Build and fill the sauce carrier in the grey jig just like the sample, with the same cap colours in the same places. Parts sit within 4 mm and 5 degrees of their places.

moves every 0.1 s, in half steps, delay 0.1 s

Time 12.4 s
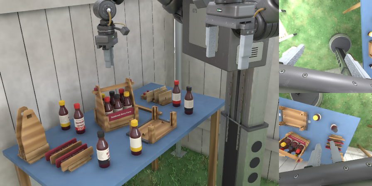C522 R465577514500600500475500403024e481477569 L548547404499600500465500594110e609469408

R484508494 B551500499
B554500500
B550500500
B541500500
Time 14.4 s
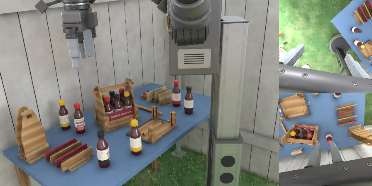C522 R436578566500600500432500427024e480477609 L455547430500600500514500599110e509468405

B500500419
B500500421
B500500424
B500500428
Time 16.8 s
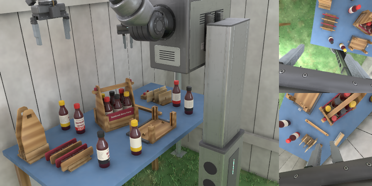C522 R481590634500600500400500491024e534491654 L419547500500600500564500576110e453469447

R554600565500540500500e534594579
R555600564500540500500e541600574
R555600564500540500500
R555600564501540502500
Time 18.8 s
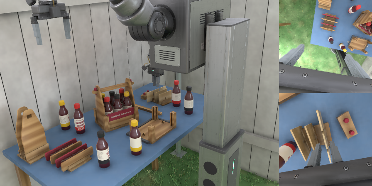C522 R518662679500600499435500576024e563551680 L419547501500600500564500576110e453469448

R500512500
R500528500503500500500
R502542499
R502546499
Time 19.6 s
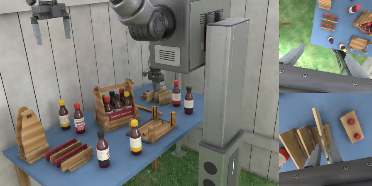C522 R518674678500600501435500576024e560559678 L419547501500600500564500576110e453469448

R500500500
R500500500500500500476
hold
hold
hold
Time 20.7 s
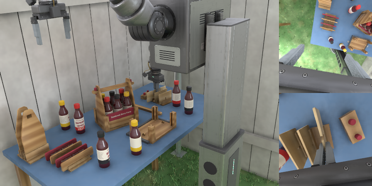C522 R518674678500600501435499576003e560559678 L419547501500600500564500576110e453469448

R499446498
R500436493
R497426472499500498500
R496422449495498496500
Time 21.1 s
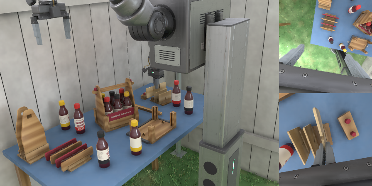C522 R518662677500600501435499576003e563550681 L419547501500600500564500576110e453469448

R491434415494496495500
R487456389493494493500
R483476372493494493500
R482486368493494493500
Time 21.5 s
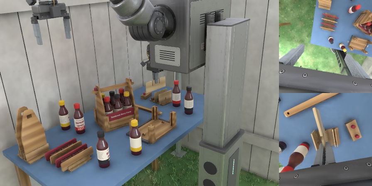C522 R516651659503600497433504574003e558545679 L419547501500600500564500576110e453469448

R485492366493494493500
R485492368493494493500
R485494368493494493500
R485494368493494493500
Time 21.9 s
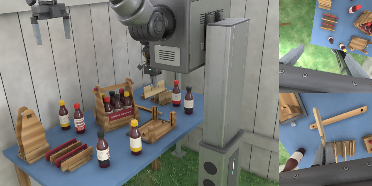C522 R513649633508599493430511571003e543549672 L419547501500600500564500576110e453469448

R486494367493494493500
R485496368493494493500e414516434
R486502367493494493500
R484510371493496493500
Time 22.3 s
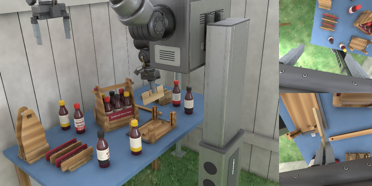C522 R510648606513598488428517567003e525553659 L419547501500600500564500576110e453468448

R487534379493496493500
R488558393494496495500
R491570411495496496500
R493564431496496498500
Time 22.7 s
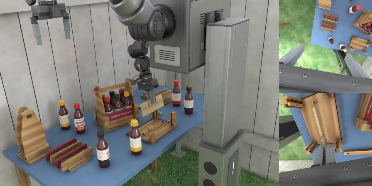C522 R507656582518597485427524564003e514565642 L419547501500600500564500576110e453469448

R497550458
R497534478
R498516494500500500500
R502506499
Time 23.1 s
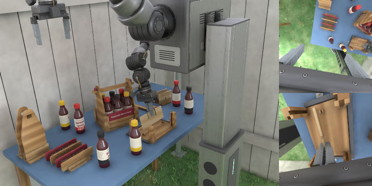C522 R506666574519597484426525563003e513571636 L419547501500600500564500576110e453469448

hold
R500500500
hold
R500502500
R500510500
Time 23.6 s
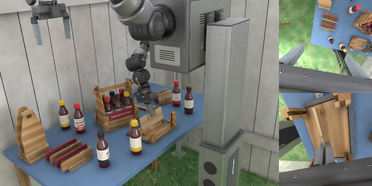C522 R506666574520597484426526563003e513571636 L419547501500600500564500576110e453469447

R500516500
R500516500
R500514500
R500512500
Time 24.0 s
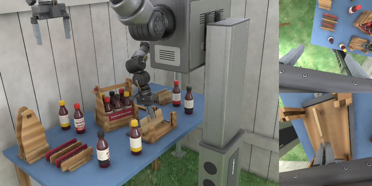C522 R506669574520597484426526563003e513573635 L419547501500600500564500576110e453469447

R500510500
R497504502501502502500
R500502503506502508500
R504502499514500517500
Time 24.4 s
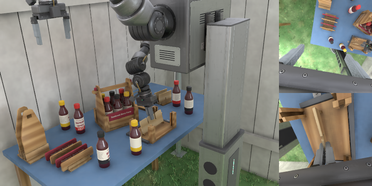C522 R506670574518597485426523564003e514574635 L419547501500600500564500576110e453469447

R510504493522500524500
R512504489524500527500
R510506490518500522500
R505510494
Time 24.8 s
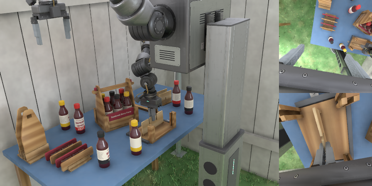C522 R508671573501600499424501565003e511575628 L419547501500600500564500576110e453469448

R503510498
R502506499
hold
hold
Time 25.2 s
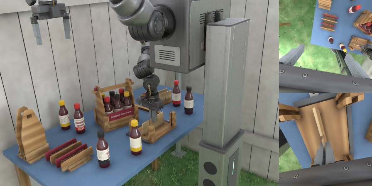C522 R508673573500600500424500565003e511576627 L419547501500600500564500576110e453469448

hold
R502500499500500500514
hold
hold
hold
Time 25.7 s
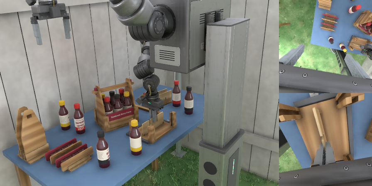C522 R508673573500600500424500565016e511577627 L419547501500600500564500576110e453469447

hold
hold
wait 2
R500486500
R501470502
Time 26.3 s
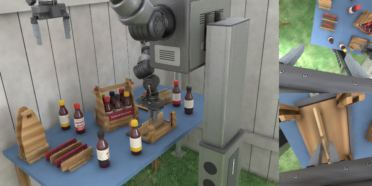C522 R508672573500600500424500565017e511576627 L419547501500600500564500576110e453469447

R500452503
R501442509
R504442527500502500500
R510448552500502500506
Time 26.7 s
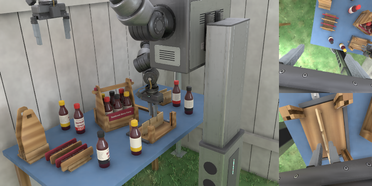C522 R509661575500600500424500565017e509569630 L419547500500600500564500576110e453469447

R516456584500504500500
R521464608500506500500e548450598
R523468619500506500500
R524466620500506500500
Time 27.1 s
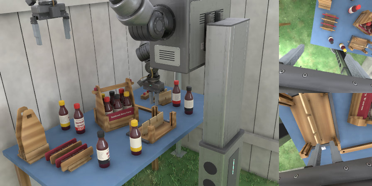C522 R512653594500600500427500568023e518559649 L419547501500600500564500576110e453469447

R523466619499506498500
R522466617499506498500
R522466617500506500500
R522468617500506500500
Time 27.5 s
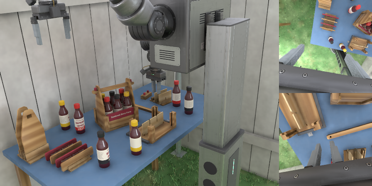C522 R517646618500600500430500571023e537549669 L419547501500600500564500576110e453469447

R521468620500508500500e602450560
R522470617502508499500
R523478619502506499500
R522496614500506500500
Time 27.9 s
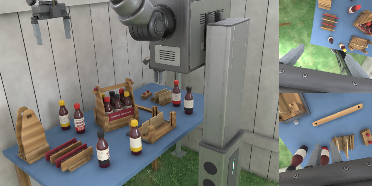C522 R521640643500600500433500574023e557540680 L419547501500600500564500576110e453469447

R517540586
R510580552500504500500
R503596522
R499586506e487554489
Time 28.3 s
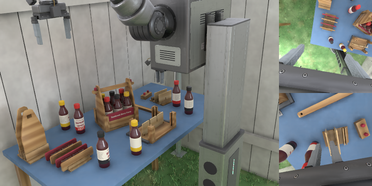C522 R523650655500600499435501576023e566545682 L419547501500600500564500576110e453469447

R499562498
R499538496
R500518497
hold
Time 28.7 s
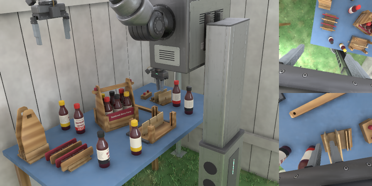C522 R523662655500600500435501576023e564553680 L419547501500600500564500576110e453469447

hold
hold
hold
R499514498
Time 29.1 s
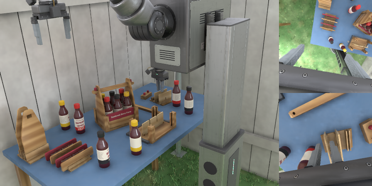C522 R523662655500600500435500576023e564554680 L419547501500600500564500576110e453469447

R499528498
R502542499502498499500
R500546500
R500542500
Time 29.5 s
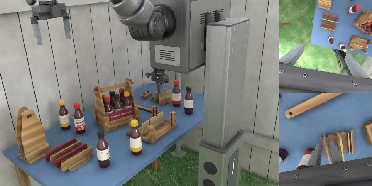C522 R523670655501600500435500576023e562559678 L419547501500600500564500576110e453469447

R500530500
R502516499
hold
hold
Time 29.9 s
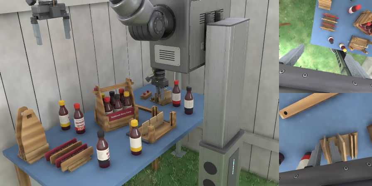C522 R523674655500600500434500576023e561562677 L419547501500600500564500576110e453469447

R501500502500500500476
hold
hold
hold
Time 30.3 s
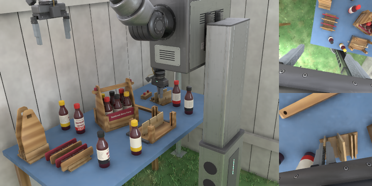C522 R523674655500600500435500576004e562562677 L419547501500600500564500576110e453469447

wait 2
R500486500
R500472500
R499460498
R498454497500502500500
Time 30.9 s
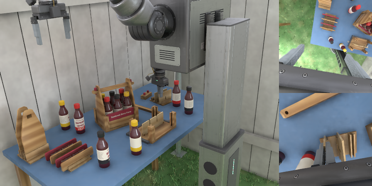C522 R523670655500600500435500576003e562559678 L419547501500600500564500576110e453469447

R491452491500506500500
R480454482500512500500
R459458456500526500500
R437460432500540500500e428488478
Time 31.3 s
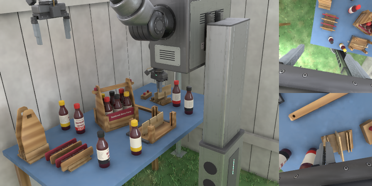C522 R521661652500600500440500580003e560554679 L419547501500600500564500576110e453469448

R426462413500550500500e406492464
R426462403500554500500
R433464396499558498500
R441466390499560498500
